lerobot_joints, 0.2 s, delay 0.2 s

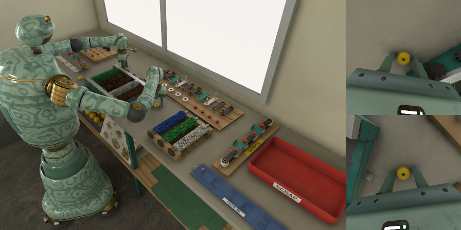R joints 71 49 -60 93 113 -121 -145, 529 -306 12, -1 0 -100, 70 -71 -1, 48. L joints 88 18 -78 52 -139 109 128, 644 182 13, -1 -1 -100, -76 -65 1, 48. Torso joints 266. Base. Camera -142 -1180 888, 51 56 -66, 73 -68 -2
{"right_j1.pos": 70.9, "right_j2.pos": 49.1, "right_j3.pos": -59.8, "right_j4.pos": 93.3, "right_j5.pos": 113.3, "right_j6.pos": -120.9, "right_j7.pos": -145.3, "right_grip.pos": 43, "left_j1.pos": 88.4, "left_j2.pos": 18.3, "left_j3.pos": -77.7, "left_j4.pos": 51.5, "left_j5.pos": -138.6, "left_j6.pos": 108.6, "left_j7.pos": 127.8, "left_grip.pos": 43, "t1.pos": 266.3, "forward.pos": 0.0, "left.pos": 0.0, "turn_left.pos": 0.0}

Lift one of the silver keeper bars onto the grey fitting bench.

{"right_j1.pos": 81.7, "right_j2.pos": 50.6, "right_j3.pos": -62.6, "right_j4.pos": 94.3, "right_j5.pos": 126.3, "right_j6.pos": -129.9, "right_j7.pos": -138.1, "right_grip.pos": 43, "left_j1.pos": 95.6, "left_j2.pos": 19.1, "left_j3.pos": -79.5, "left_j4.pos": 53.3, "left_j5.pos": -137.2, "left_j6.pos": 115.8, "left_j7.pos": 124.9, "left_grip.pos": 43, "t1.pos": 266.4, "forward.pos": -0.1, "left.pos": 0.0, "turn_left.pos": 0.0}
